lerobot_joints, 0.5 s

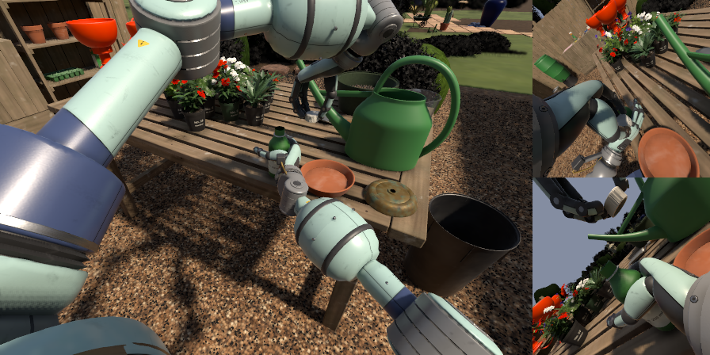R joints 54 -19 -67 51 -39 -30 167, 646 328 845, 34 94 -8, 94 -34 3, 74, tips 15 4 125, 21 97 125, 4 88 125, -13 89 122. L joints 115 17 -114 63 86 -106 121, 655 216 962, 2 -1 -100, -11 -99 1, 24, tips 16 -26 124, 21 -64 125, 4 -66 125, -12 -62 122. Torso joints 244. Camera 122 42 1201, 68 39 -62, 49 -87 -1
{"right_j1.pos": 54.2, "right_j2.pos": -19.1, "right_j3.pos": -66.9, "right_j4.pos": 51.4, "right_j5.pos": -39.3, "right_j6.pos": -29.6, "right_j7.pos": 166.9, "right_grip.pos": 77, "right_thumb_x.pos": 15.0, "right_thumb_y.pos": 4.3, "right_thumb_z.pos": 124.5, "right_index_x.pos": 20.6, "right_index_y.pos": 97.4, "right_index_z.pos": 124.9, "right_middle_x.pos": 4.1, "right_middle_y.pos": 88.4, "right_middle_z.pos": 125.3, "right_ring_x.pos": -12.5, "right_ring_y.pos": 88.6, "right_ring_z.pos": 122.0, "left_j1.pos": 114.7, "left_j2.pos": 16.5, "left_j3.pos": -113.5, "left_j4.pos": 62.6, "left_j5.pos": 86.3, "left_j6.pos": -106.5, "left_j7.pos": 121.0, "left_grip.pos": 25, "left_thumb_x.pos": 15.7, "left_thumb_y.pos": -26.2, "left_thumb_z.pos": 123.8, "left_index_x.pos": 21.5, "left_index_y.pos": -64.2, "left_index_z.pos": 124.7, "left_middle_x.pos": 3.9, "left_middle_y.pos": -66.2, "left_middle_z.pos": 124.6, "left_ring_x.pos": -12.4, "left_ring_y.pos": -62.5, "left_ring_z.pos": 121.8, "t1.pos": 243.9}

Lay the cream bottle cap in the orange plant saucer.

{"right_j1.pos": 56.2, "right_j2.pos": -2.6, "right_j3.pos": -77.8, "right_j4.pos": 76.0, "right_j5.pos": -28.8, "right_j6.pos": -41.8, "right_j7.pos": 167.3, "right_grip.pos": 95, "right_thumb_x.pos": 15.0, "right_thumb_y.pos": -5.7, "right_thumb_z.pos": 124.5, "right_index_x.pos": 20.8, "right_index_y.pos": 100.3, "right_index_z.pos": 125.6, "right_middle_x.pos": 4.1, "right_middle_y.pos": 99.4, "right_middle_z.pos": 125.2, "right_ring_x.pos": -12.5, "right_ring_y.pos": 99.7, "right_ring_z.pos": 122.0, "left_j1.pos": 113.7, "left_j2.pos": 17.2, "left_j3.pos": -113.4, "left_j4.pos": 70.5, "left_j5.pos": 82.1, "left_j6.pos": -96.7, "left_j7.pos": 113.6, "left_grip.pos": 9, "left_thumb_x.pos": 16.9, "left_thumb_y.pos": -40.4, "left_thumb_z.pos": 119.9, "left_index_x.pos": 20.7, "left_index_y.pos": -54.7, "left_index_z.pos": 121.8, "left_middle_x.pos": 4.7, "left_middle_y.pos": -62.2, "left_middle_z.pos": 123.0, "left_ring_x.pos": -12.4, "left_ring_y.pos": -61.7, "left_ring_z.pos": 121.7, "t1.pos": 243.8}
